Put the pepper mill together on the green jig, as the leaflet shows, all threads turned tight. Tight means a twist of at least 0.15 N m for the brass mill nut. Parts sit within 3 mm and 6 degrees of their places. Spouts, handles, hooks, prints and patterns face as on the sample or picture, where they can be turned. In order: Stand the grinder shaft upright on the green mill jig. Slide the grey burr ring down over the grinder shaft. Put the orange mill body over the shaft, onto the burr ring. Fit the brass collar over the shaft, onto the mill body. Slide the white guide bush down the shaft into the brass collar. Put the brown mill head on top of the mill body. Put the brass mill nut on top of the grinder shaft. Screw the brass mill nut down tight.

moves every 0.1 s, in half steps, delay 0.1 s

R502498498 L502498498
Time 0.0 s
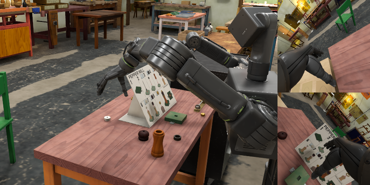C520 R542609622500600500402500518081t513490603i518589604m503590605r489590602l476588586e631599617 L477603529500600500598500481080t513510603i518411604m503410605r489410602l476412586e520548451

R502494498 L502496498
R502486498e498486500 L502486498e500488502
R502472498e500472500 L502472498e500474502
R502456498e500458500 L502456498e498458502
R502442496e498446500 L504444496e500448502
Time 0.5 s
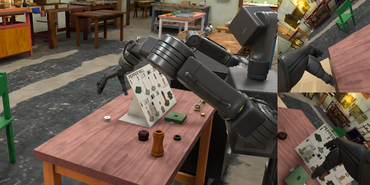C520 R542608622500600500402501518081t513490603i518589604m503590605r489590602l476588586e631597617 L477601529500600500598500481080t513510603i518411604m503410605r489410602l476412586e520547451

R502430496e494440503 L504432496e500442502
R502428498e494438503 L502430496e502440502
R502436498e498442500 L502436498e500444502
R502442498e498444500 L502442498e498446502
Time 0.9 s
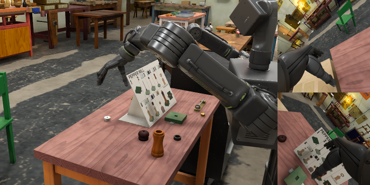C520 R542598622500600500402500518081t513490603i518589604m503590605r489590602l476588586e631589617 L477591529500600500598500481080t513510603i518411604m503410605r489410602l476412586e520538451

R502440498e500442500 L502440498e498444502
R502440498e500440500 L502440498e500442502
R504440496e500440500 L502440496e500442502
R504442496e500442500 L504442496e500444502
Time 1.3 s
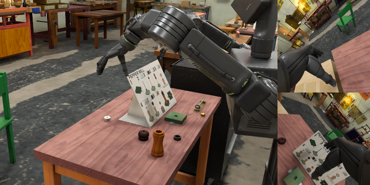C520 R542587622500600500402500518081t513490603i518589604m503590605r489590602l476588586e631577617 L477580529500600500598500481080t513510603i518411604m503410605r489410602l476412586e520526451

R502442496e500444500 L504444498e500446502
R502444498e498446500 L502446498e498448502
R502442498e498444500 L502444498e498446504
R502444498e500444500 L502442498e498444502
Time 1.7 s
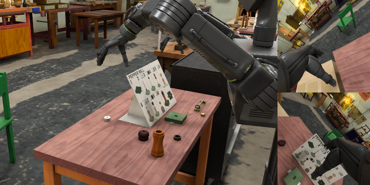C520 R542578622500600500402500518081t513490603i518589604m503590605r489590602l476588586e631568617 L477571529500600500598500481080t513510603i518411604m503410605r489410602l476412586e520517451

R502444498e500442500 L502442498e498442502
R502448496e504442498 L502448496e498444502
R502458496e504450498 L502460496e498454502
R502472498e504468500 L504474496e498470502
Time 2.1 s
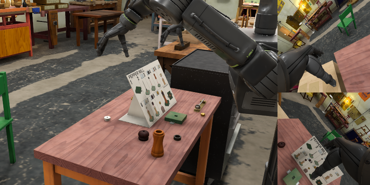C520 R542571622500600500402500518081t513490603i518589604m503590605r489590602l476588586e631561617 L477563529500600500598500481080t513510603i518411604m503410605r489410602l476412586e520510451

R502486498
L502494498
hold
hold
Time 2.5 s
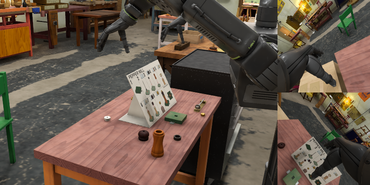C520 R542568622500600500402500518081t513490603i518589604m503590605r489590602l476588586e631557617 L477561529500600500598500481080t513510603i518411604m503410605r489410602l476412586e519506451

hold
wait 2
Ri501500500r500489501l500497502
Rm501500500r500467495l501480506
Ri502500500m502500500r501448473l505453495
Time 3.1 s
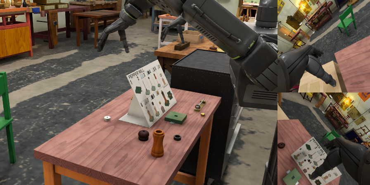C520 R542567622500600500402500518081t513490603i518589604m503590605r489588603l476587586e631557617 L477561529500600500598500481080t513510603i518411604m503410605r489410602l476412586e519506451

Rr502456458l506449471
Rr502478460l504467461
Rr501496478l501491470
Rl500500489
